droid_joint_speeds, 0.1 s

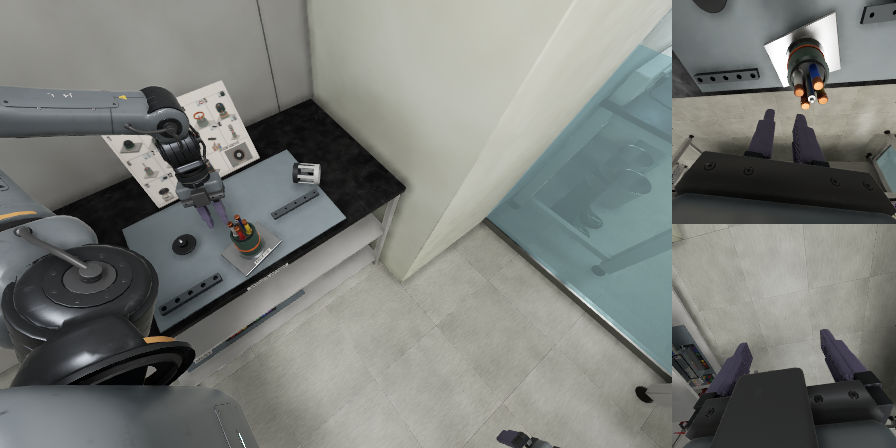R joints 4 1 7 95 1 -100 -8, 455 -300 837, 0 0 -100, 0 -100 0, 94. L joints 55 117 -83 116 -66 21 -17, 163 540 1013, -9 -30 -95, 96 -28 0, 26. Torso joints 507. Base. Head 55 59. Camera 199 55 1625, 29 42 -86, 82 -58 0

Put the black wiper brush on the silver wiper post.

[0.00, 0.00, 0.00, 0.00, 0.00, 0.00, 0.00, 0.00, 0.05, 0.52, -0.45, -0.02, 0.40, 0.01, 0.16, 0.68, 0.000, 0.000, 0.000, 0.00, 0.00, 0.00]
